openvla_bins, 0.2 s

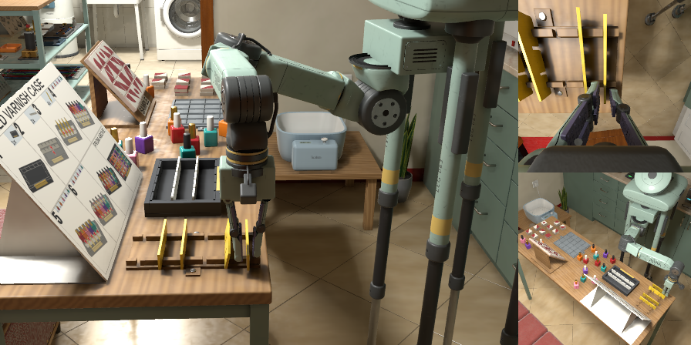R -19 118 1022, 0 92 40, 100 -1 3, 16. Base. Camera 562, 1 -92 -40

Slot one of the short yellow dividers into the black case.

128 128 128 128 128 128 0 128 128 128
